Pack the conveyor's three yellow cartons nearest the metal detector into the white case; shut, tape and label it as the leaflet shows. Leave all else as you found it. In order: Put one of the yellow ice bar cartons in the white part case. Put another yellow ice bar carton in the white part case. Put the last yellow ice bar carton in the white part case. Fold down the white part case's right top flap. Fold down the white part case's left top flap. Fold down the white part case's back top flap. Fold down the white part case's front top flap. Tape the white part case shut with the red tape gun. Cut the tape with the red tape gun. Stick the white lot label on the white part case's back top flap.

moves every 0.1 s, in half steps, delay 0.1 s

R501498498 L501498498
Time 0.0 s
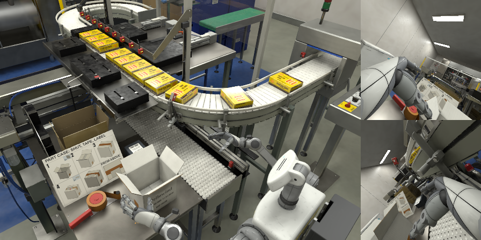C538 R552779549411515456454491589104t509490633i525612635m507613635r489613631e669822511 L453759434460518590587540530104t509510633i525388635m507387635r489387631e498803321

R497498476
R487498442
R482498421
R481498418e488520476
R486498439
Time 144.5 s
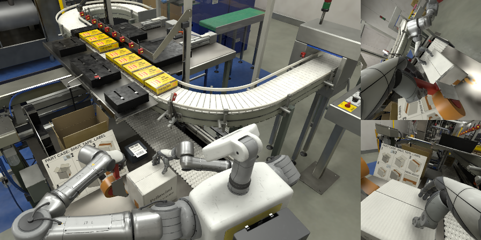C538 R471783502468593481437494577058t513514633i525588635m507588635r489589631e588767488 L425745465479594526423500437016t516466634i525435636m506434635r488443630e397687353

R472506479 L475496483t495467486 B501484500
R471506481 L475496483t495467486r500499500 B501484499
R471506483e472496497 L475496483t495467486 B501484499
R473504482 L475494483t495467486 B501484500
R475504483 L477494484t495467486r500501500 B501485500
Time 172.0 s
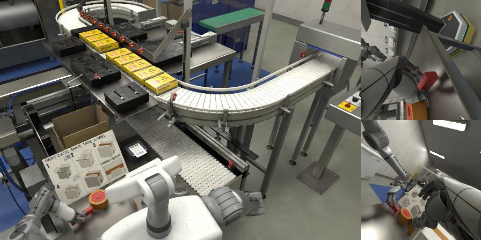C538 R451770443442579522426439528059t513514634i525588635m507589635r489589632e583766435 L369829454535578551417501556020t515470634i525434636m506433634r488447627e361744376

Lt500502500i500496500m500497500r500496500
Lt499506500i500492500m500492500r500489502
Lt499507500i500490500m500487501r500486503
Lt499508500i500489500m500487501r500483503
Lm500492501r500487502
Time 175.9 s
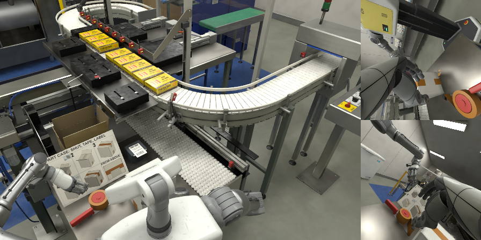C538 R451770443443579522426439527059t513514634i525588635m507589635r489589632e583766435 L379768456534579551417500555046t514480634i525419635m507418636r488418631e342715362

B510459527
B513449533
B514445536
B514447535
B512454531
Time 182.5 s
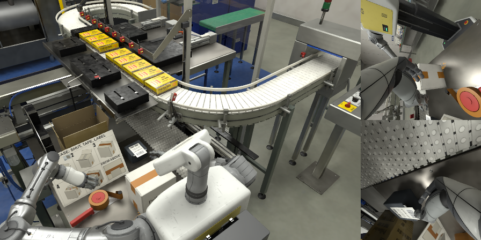C538 R453821563407500536500600500010t515532634i516569635m507547580r489543571e557766488 L389768463525579556408500540046t514480634i525419635m507418636r488418631e369715363

R470498507
R469498509
R468496511
R470498510
R479496505
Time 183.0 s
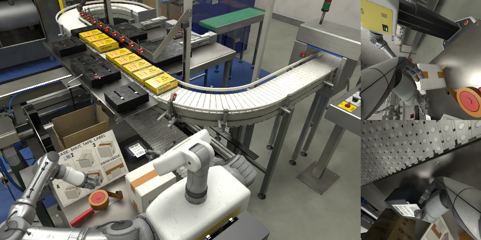C538 R445821566407500536500600500010t515532634i516569635m507547580r489543571e547765488 L389768463525579556408500540046t514480634i525419635m507418636r488418631e369715363

R493496501
hold
Rt500501500
Rt501505500i501497500
Ri501496500
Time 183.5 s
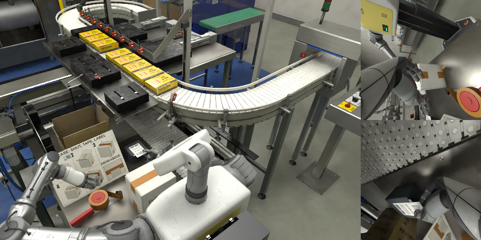C538 R442821567407500536500600500009t516532634i516569635m507547580r489543571e543764488 L389768463525579556408500540046t514480634i525419635m507418636r488418631e369715363

Rt501505500i500496500
Rt501504500i500496500
Rt501504500i500496500
Rt501504500i501496500
Rt501504500i501495500
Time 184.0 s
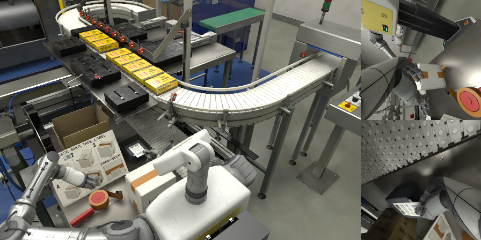C538 R442821567407500536500600500000t517540634i517562635m507547580r489543571e543764488 L389768463525579556408500540046t514480634i525419635m507418636r488418631e369715363

Rt500504500i500496500
Rt501504500i500495500
Rt500501500i500497500
Rt500504498i501495498m500500499r500500499
Rt500506497i501493497m500500496r500500497
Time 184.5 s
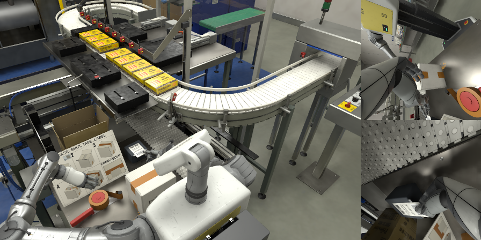C538 R442821567407500536500600500000t517543635i518558636m507547580r489543571e543764488 L389768463525579556408500540046t514480634i525419635m507418636r488418631e369715363

Rt501507497i501495497
Rt501507498i501494498m500500497r500500497
Rt500507498m500500497r500500497
R503488499t500506499i501493498m500500497r500500497
R503478499m500500497r500500497
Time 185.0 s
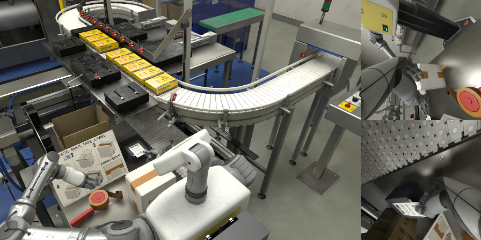C538 R442821567407500536500600500000t518544634i518557635m507547575r489544567e543764488 L389768463525579556408500540046t514480634i525419635m507418636r488418631e369715363

R504470497t500507498m500500497r500501497
R504466497
R509458496t500506498m500501497r500501498
R516450495
R530448486
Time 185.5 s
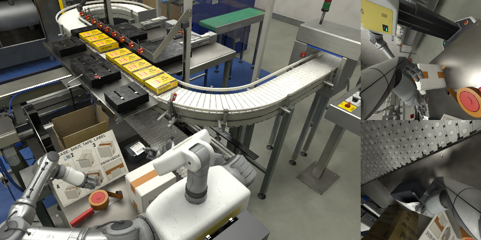C538 R443812567407500536500600500000t518544634i518557635m507548570r489545563e549761492 L389768463525579556408500540046t514480634i525419635m507418636r488418631e369715363

R543448473e573474519
R559448458e593470516
R571448449e602464511
R573442445e600456510
R565430448e589452507
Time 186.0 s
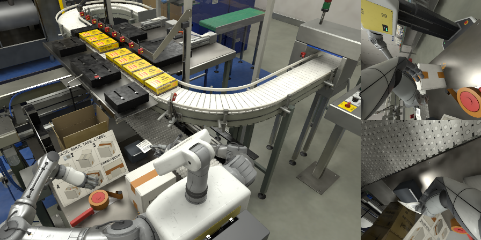C538 R457799558407500537500600500000t518544634i518557635m507548570r489545562e573752498 L389768463525579556408500540046t514480634i525419635m507418636r488418631e369715363

R551420452e573452506
R541412456500496500500
R529416456499490497500
R523430455500482496500
R518444455499472493500
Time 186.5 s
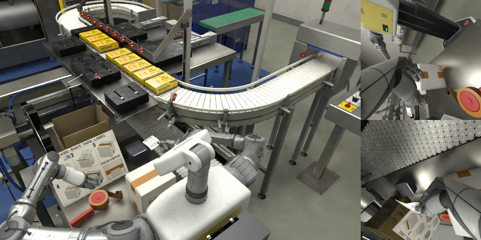C538 R469779545406502533502600500000t518544634i518557635m507548570r489545562e593737500 L389768463525579556408500540046t514480634i525419635m507418636r488418631e369715363

R515458454500464491500
R508468453499458488500
R505476451499456488500
R503480450499452488500
R501484449497448487500
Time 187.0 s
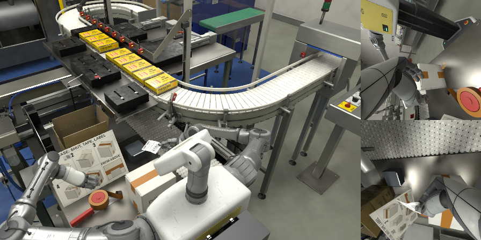C538 R472771533401511504511599501000t518544634i518557635m507548570r489545562e599729502 L389768463525579556408500540046t514480634i525419635m507418636r488418631e369715363

R497486449498448486500
R497488449498448486500
R497488449498448486500
R495488448498448486500
R494488445498448486500
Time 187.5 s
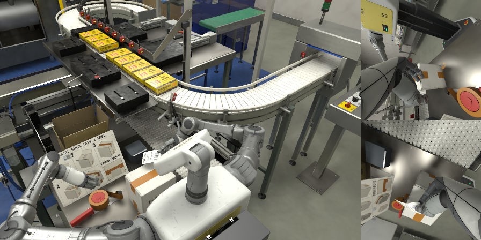C538 R472769517414525455524597508000t518544634i518557635m507548570r489545562e592727505 L389768463525579556408500540046t514480634i525419635m507418636r488418631e369715363

R494488445498446486500
R494488445498446486500
R493488447498448486500
R494490450498452486500
R494492454499458488500
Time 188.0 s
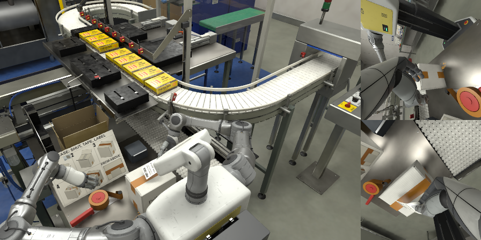C538 R472767501448533421530593519000t518544634i518557635m507548570r489545562e577724511 L389768463525579556408500540046t514480634i525419635m507418636r488418631e369715363

R495492466500468491500
R497494479499480493500
R500496487499488497500
R500498491
R502498496500498500500
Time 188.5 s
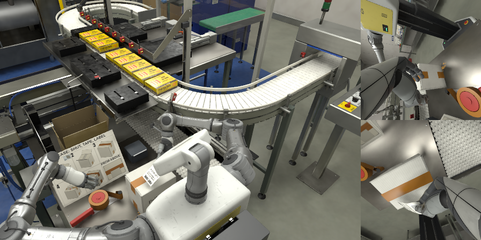C538 R472766494468535412531592525000t518544634i518557635m507548570r489545562e566723513 L389768463525579556408500540046t514480634i525419635m507418636r488418631e369715363

hold
R501498498
hold
hold
hold
R498500499498504486500 L528498498492480498500t500498500i499503500m500503500r500502500
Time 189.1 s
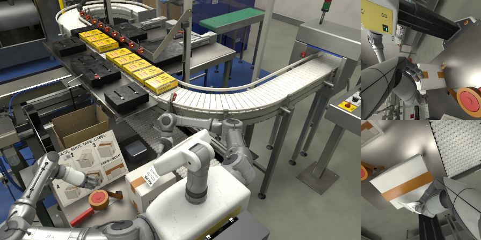C538 R472766494469535412532591525000t518544634i518557635m507548570r489545562e566723514 L389768463525579556408500540046t514480634i525419635m507418636r488418631e369715363

R493502501497508471500 L554500500484462496500t500496500m500502500r500503500
R491508500496506473500 L561502499482454495500t501485498i499508499m500504499
R495520497496504482500 L558502500483454494500t500499500i500501500m500501500e495482479
R497530496498502490500 L563500500483454494500t500502501e496480487
R501534498 L563498500483452494500t499506501e496480494
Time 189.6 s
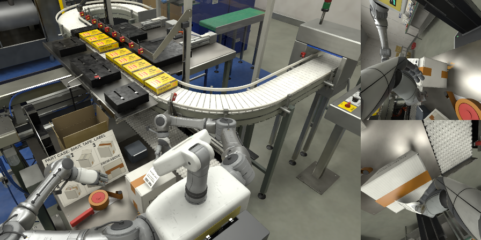C538 R470770494471538412549585520000t518544634i518557635m507548570r489545562e558723514 L401769463508586550400507505034t515473633i524424635m507421635r488420631e367712357

R504532500504500497500 L562500502483452494500
R506526501504500496500 L562500502483454494500
R507522504505500494500 L562500502483454494500
R507522504505500494500 L563500500483454494500
R507522504504500496500 L563500500483454494500
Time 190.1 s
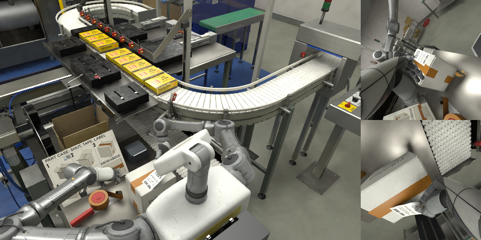C538 R472778495473541413553582523000t518544634i518557635m507548570r489545562e556725513 L417770464494594534409509460039t514477634i525422635m507421635r488420631e367707357

R505520503504500496500 L563502503483454494500
R504512500 L561502504485454495500
R503504499 L559500503485454495500
L559502503483454494500
L558502505482454495500
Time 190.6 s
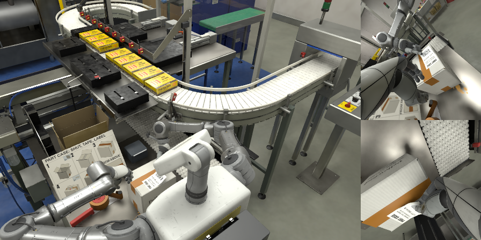C538 R472782496474544414555580524000t518544634i518557635m507548570r489545562e555726513 L432771464489598514434503425039t514477634i525422635m507421635r488420631e370718366

L558502505484454496500
L556502504484454496500
L551502501484460496500
L544500502486466497500
L531500500490476497500
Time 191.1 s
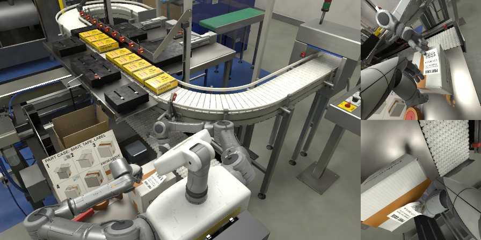C538 R473782496474544414555580524000t518544634i518557635m507548570r489545562e555726513 L447772465492599494470492405039t514477634i525422635m507421635r488420631e378729382

L519500498494486499500
L510500498497494501500
L504498497500498500500
L501498498
L501498498500500500500
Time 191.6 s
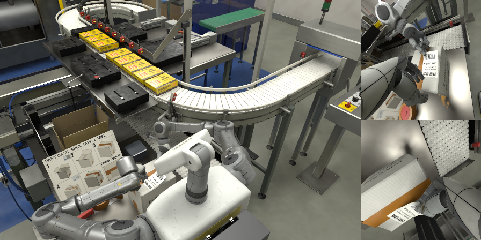C538 R473782496474544414555580524000t518544634i518557635m507548570r489545562e555726513 L450772465494599489480488403039t514477634i525422635m507421635r488420631e381732388

hold
hold
hold
hold
R499498497
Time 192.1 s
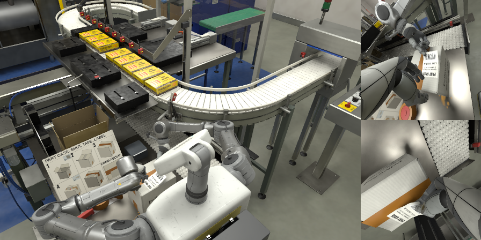C538 R473782496474544414555580524000t518544634i518557635m507548570r489545562e555726513 L450772465494599489480488403039t514477634i525422635m507421635r488420631e381732388

R497498496
hold
hold
hold
L529514519
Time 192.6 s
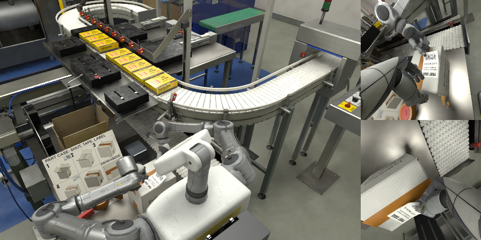C538 R472782496474544414555580524000t518544634i518557635m507548570r489545562e555726513 L450772465494599489480488403039t514477634i525422635m507421635r488420631e381732388

L557528542
L567532550
L561530544
L538528526
L516526508
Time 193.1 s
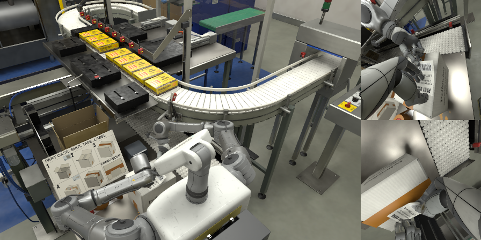C538 R472782496474544414555580524000t518544634i518557635m507548570r489545562e555726513 L464779476494599488480487403039t514477634i525422635m507421635r488420631e392738401

L503526499
L499524497
L500518496i500499500
L500510496
hold
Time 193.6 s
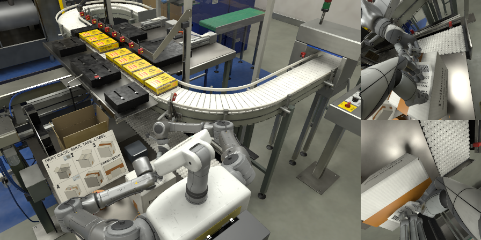C538 R472782496474544414555580524000t518544634i518557636m507548570r489545562e555726513 L465784476494599490480489403038t514477634i524423635m506422635r488420631e394741401

Li501497501
R501498498
Li501496501
hold
hold
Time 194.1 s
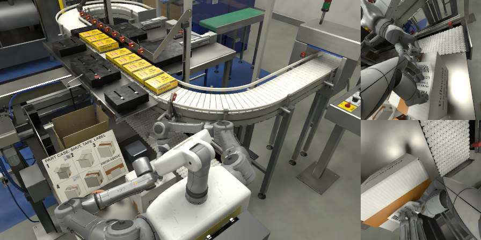C538 R472782496474544414555580524000t517544634i518557635m507548570r489545562e555726513 L465784476494599490480489403038t514477634i525423635m506422635r488420631e394742400

R501498498 Li501495501
Lm500498500
Li501494502m500498501
hold
Rt500506498r500501499
Rt500503499i500497499r500501500 Li501493501
Rt500499500i500501500r500499500
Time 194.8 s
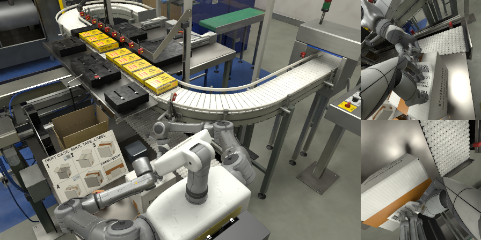C538 R472782496474544414555580524000t517544634i518557635m507548570r489545562e555726513 L465784476494599490480489403039t514477634i525423636m506421636r488420631e394742400

Rr500499501 Lm500499500
Rt500499500i500501500 Li501492501
Rt500499500i500501500
Rt500498500i500502500
Rt499495500i499506500m500500501r500500501 Li502491501
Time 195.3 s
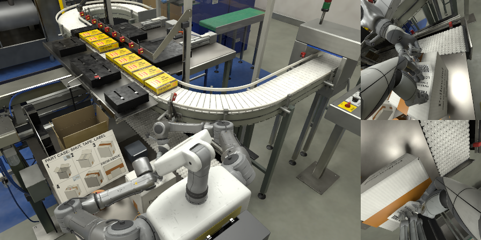C538 R472782496474544414555580524000t517543634i518558635m507548570r489545563e555726513 L465784476494599490480489403039t514477634i525423635m506421635r488420631e394742400

Rt499494500i499509500m500500502r500499504
Rt499495500i498509500m500497505r500499506
R501498498i498507500m500498505r500499506
Rm500500503r500500504 Li501491501
Ri499504500m500500502 Li501490501m500501500
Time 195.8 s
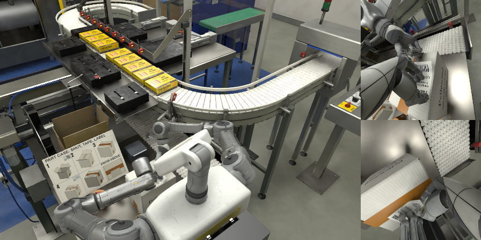C538 R472782496474544414555580524004t516536634i517566635m507546574r489543568e555726513 L465784476494599490480489403039t514477634i525423635m507421635r488420631e394742400

R507496504i500501500m500500502r500500501
R517494511i500500501m500500502r500500501
R523492516i500498501m500500502
R523492516i500497500m500500502
R526482520m500500502 Li501490502
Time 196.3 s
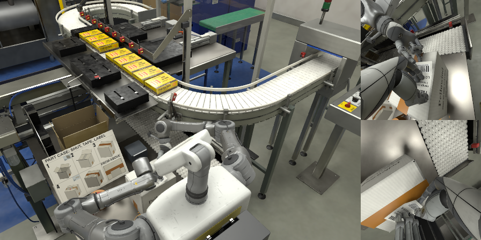C538 R475781498474544414555580524005t516536634i516569636m507546577r489543571e557725513 L465784476494599490480489403039t514477634i525422635m506422635r488420631e394742400

R533466523t500499500m500501502
R541454525502502501500t499496500i499503500 L504508509i502489502
R546450524500506500500t499493500i500507500 L510510530
R561448522500516500500t499490500i500510500 L519508541
R579448517500526500500t498489500i500511500 L527508543i501485502
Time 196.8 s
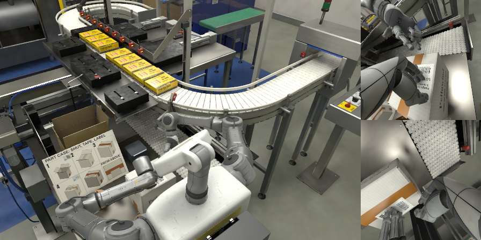C538 R484772504472544415555580524010t516532634i516569635m507547580r489544571e567719515 L466784479494599490479489403038t514477634i525425635m506422635r488420631e396741403

R592444513498532499500t498489500i499511500 L535508533
R593442511497534501500t498489500i499511500 L538508522i501484501
R585444509497532501500t499491500i500509500 L535508502
R575452507498528499500 L531510480i502485501
R555464506498522499500 L515510465
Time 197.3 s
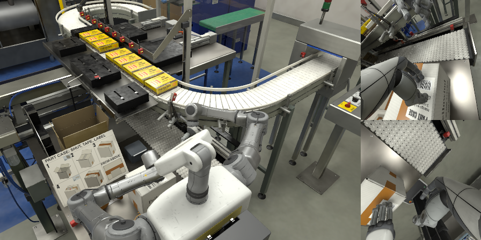C538 R506757509449544427559580507035t513516634i516586635m507547580r489544571e596707509 L474784487494599490480489403041t514477634i525418636m506422635r488420631e403741411

R535476502498514499500 L498510456i503495501
R518488500500506500500 L476512454i503502500
R507494499500502500500 L458512454i502512500
L448510453i499519500e458490459
R499496497 L446510452i497520500
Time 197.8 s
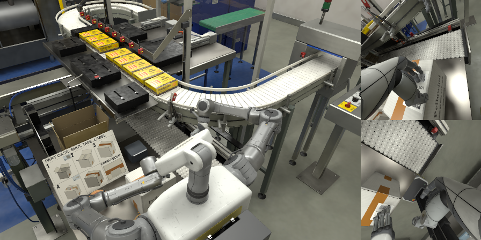C538 R515752511440545433560580500038t512513634i516589635m507547580r489544571e606700503 L472784478495600492480491403049t514477634i529402636m506422635r488420631e399744404

R499498497500500500500 L448512460i497519499
L453510474i497514498
L458510494i497511498
L463508515i498506499
L484504528i499501501m500498501
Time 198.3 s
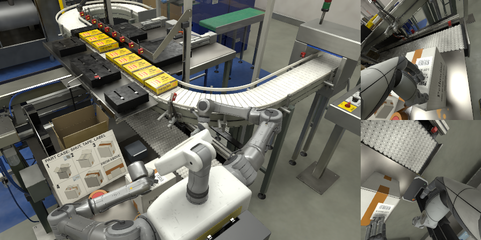C538 R515752510440544433560580499038t512513634i516589635m507547580r489544571e606700503 L460784471495599490479490403036t514477634i525427634m507423635r488420631e390742393

L508504533i500497501
L528504534i500494502m500495502
L536504532i500491502m500494502
L531504523i501489502m500493502
L519504512i501487502m500493502
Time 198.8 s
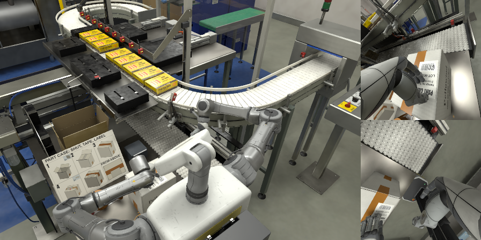C538 R515752510440544433560580499038t512513634i516589635m507547580r489544571e606700503 L462784480494599489480488403033t514477634i523431634m506425634r488420631e394741401

Li502487502m500493502
Li502487502
L501506498i502487502
Li502487502m500495502
hold
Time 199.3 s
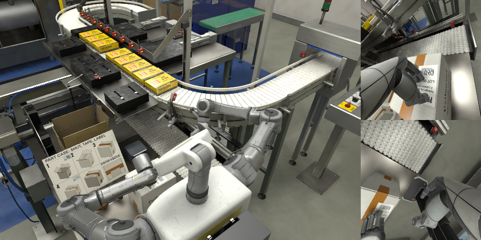C538 R515752510440544433560580499038t512513634i516589635m507547580r489544571e606700503 L464784482494599490480489403038t514477634i524425634m506421635r488420631e396741403

L501494498i501487502
L500476496i501487502
L488462489t499504500i500489500m500497499r500496500e483470503
L468456479t499507500i499499499m500496499r500493500
L447460467t498510500i499500499m500494499r500490500
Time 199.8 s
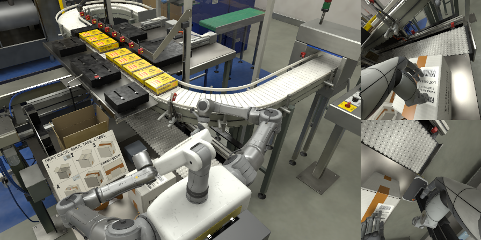C538 R515752511440544433560580499038t512513634i516589635m507547580r489544571e606700503 L464781482494599489479488403047t514477634i526411637m506416637r488420631e394738404

L432468457t498511500i499498499m500492499r500490500
L423472452t498511500i500493500m500491500r500489500
L421472453t498510500i500492500m500491500r500491500
L421472453t499506500
L422472454
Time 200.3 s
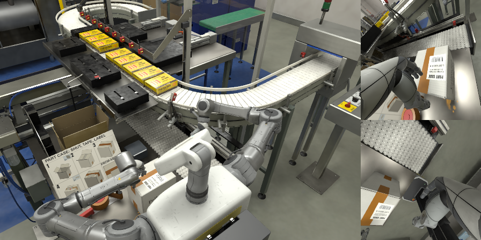C538 R515752510440544433560580499038t512513634i516589635m507547580r489544571e606700503 L445771471494599489480488403074t511494634i525404636m506404636r488403631e381730388

L422472454
L427474454
L446480466
L471490483
L490496493
